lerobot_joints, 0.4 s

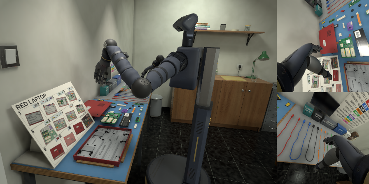R joints 13 49 -5 136 41 -96 35, 441 -289 174, 0 0 -100, 100 0 0, 96, tips 15 -12 123, 21 106 124, 4 106 125, -13 107 122, -28 104 102. L joints 25 70 4 115 79 -98 -25, 438 426 277, 1 35 -94, -71 66 24, 96, tips 15 12 123, 21 -106 124, 4 -106 125, -13 -107 122, -28 -104 102. Torso joints 707. Base. Camera -170 1222 522, 40 -87 -29, -90 -43 4
{"right_j1.pos": 13.3, "right_j2.pos": 49.1, "right_j3.pos": -4.9, "right_j4.pos": 135.5, "right_j5.pos": 41.2, "right_j6.pos": -96.0, "right_j7.pos": 35.3, "right_grip.pos": 100, "right_thumb_x.pos": 15.0, "right_thumb_y.pos": -12.1, "right_thumb_z.pos": 123.0, "right_index_x.pos": 21.1, "right_index_y.pos": 105.7, "right_index_z.pos": 124.2, "right_middle_x.pos": 4.0, "right_middle_y.pos": 106.4, "right_middle_z.pos": 125.3, "right_ring_x.pos": -12.5, "right_ring_y.pos": 106.8, "right_ring_z.pos": 121.6, "right_little_x.pos": -28.2, "right_little_y.pos": 104.4, "right_little_z.pos": 102.2, "left_j1.pos": 25.2, "left_j2.pos": 70.0, "left_j3.pos": 4.1, "left_j4.pos": 115.0, "left_j5.pos": 79.5, "left_j6.pos": -98.4, "left_j7.pos": -24.7, "left_grip.pos": 100, "left_thumb_x.pos": 15.0, "left_thumb_y.pos": 12.0, "left_thumb_z.pos": 123.1, "left_index_x.pos": 21.1, "left_index_y.pos": -105.6, "left_index_z.pos": 124.2, "left_middle_x.pos": 4.0, "left_middle_y.pos": -106.2, "left_middle_z.pos": 125.3, "left_ring_x.pos": -12.6, "left_ring_y.pos": -106.9, "left_ring_z.pos": 121.5, "left_little_x.pos": -28.2, "left_little_y.pos": -104.4, "left_little_z.pos": 102.2, "t1.pos": 706.7, "forward.pos": 0.0, "left.pos": 0.0, "turn_left.pos": 0.0}

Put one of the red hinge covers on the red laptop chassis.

{"right_j1.pos": 13.4, "right_j2.pos": 49.1, "right_j3.pos": -4.8, "right_j4.pos": 135.5, "right_j5.pos": 41.4, "right_j6.pos": -96.1, "right_j7.pos": 35.3, "right_grip.pos": 100, "right_thumb_x.pos": 14.9, "right_thumb_y.pos": -12.0, "right_thumb_z.pos": 123.1, "right_index_x.pos": 21.1, "right_index_y.pos": 105.6, "right_index_z.pos": 124.3, "right_middle_x.pos": 3.9, "right_middle_y.pos": 106.3, "right_middle_z.pos": 125.3, "right_ring_x.pos": -12.6, "right_ring_y.pos": 106.7, "right_ring_z.pos": 121.6, "right_little_x.pos": -28.2, "right_little_y.pos": 104.3, "right_little_z.pos": 102.2, "left_j1.pos": 37.1, "left_j2.pos": 65.7, "left_j3.pos": -17.0, "left_j4.pos": 114.5, "left_j5.pos": 78.0, "left_j6.pos": -96.7, "left_j7.pos": -51.6, "left_grip.pos": 100, "left_thumb_x.pos": 15.0, "left_thumb_y.pos": 12.0, "left_thumb_z.pos": 123.1, "left_index_x.pos": 21.1, "left_index_y.pos": -105.6, "left_index_z.pos": 124.2, "left_middle_x.pos": 4.0, "left_middle_y.pos": -106.2, "left_middle_z.pos": 125.3, "left_ring_x.pos": -12.6, "left_ring_y.pos": -106.9, "left_ring_z.pos": 121.5, "left_little_x.pos": -28.2, "left_little_y.pos": -104.4, "left_little_z.pos": 102.2, "t1.pos": 706.2, "forward.pos": 0.0, "left.pos": 0.0, "turn_left.pos": 0.0}
